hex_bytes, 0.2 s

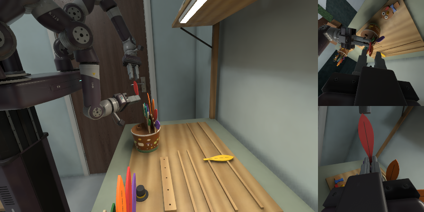R -125 184 739, 68 1 73, 57 -63 -53, 8. L -141 84 827, 12 84 -53, 79 24 56, 24. Base. Camera 413, -2 30 96, 100 6 0

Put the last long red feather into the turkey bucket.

800800800800800800FFF8027E58CE800800800BF6800800800
